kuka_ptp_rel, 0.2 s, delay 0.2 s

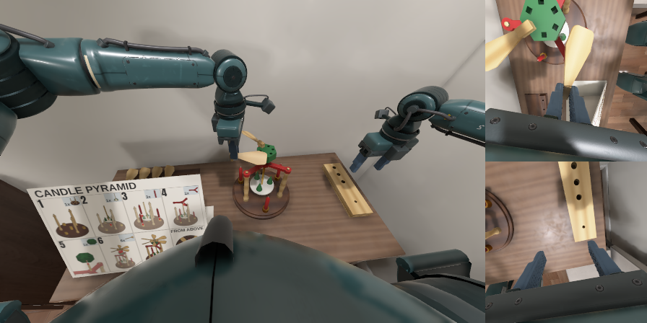R joints 92 84 -97 109 -92 86 26, 381 -429 223, 0 -1 -100, -2 -100 1, 70. L joints 105 10 -102 89 108 -81 -28, 432 -26 285, -4 -3 -100, -97 24 3, 12. Torso joints 439. Base. Head -7 48. Camera 108 -9 605, 66 -8 -74, -12 -99 0

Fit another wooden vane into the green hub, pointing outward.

R: PTP_REL {A1 0.01, A2 -0.03, A3 0.00, A4 0.03, A5 -0.01, A6 0.02, A7 0.06}
L: PTP_REL {A1 -1.54, A2 -7.92, A3 2.06, A4 -10.18, A5 -0.38, A6 -2.32, A7 -17.56}
L: GRIP(7.0)
